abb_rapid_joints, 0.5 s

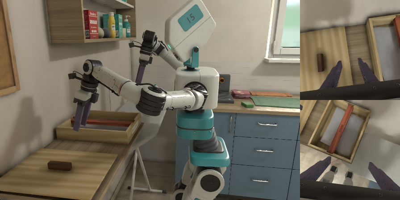R joints 127 18 -79 103 -65 99 -103, 357 -15 1194, 25 5 -97, 21 -98 0, 128. L joints 109 62 -89 93 -89 92 -149, 533 364 1084, 30 -1 -95, -2 -100 0, 54. Torso joints 363. Base. Camera 91 1244 1450, 15 -95 -27, -99 -15 -1
T_ROB_R: MoveAbsJ [126.9,18.4,-79.1,103.0,-64.9,98.7,-102.6], vmax, fine, tool0;
T_ROB_R: g_MoveTo 127.9;
T_ROB_L: MoveAbsJ [108.7,62.0,-89.1,93.5,-88.9,91.6,-149.5], vmax, fine, tool0;
T_ROB_L: g_MoveTo 54.4;
Set_torso [363.4];
Set_base [0.0,0.0,0.0];

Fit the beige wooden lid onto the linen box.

T_ROB_R: MoveAbsJ [127.0,18.4,-79.1,102.8,-64.9,98.8,-102.7], vmax, fine, tool0;
T_ROB_L: MoveAbsJ [110.0,73.9,-89.8,87.3,-90.7,86.1,-167.2], vmax, fine, tool0;
Set_torso [362.5];
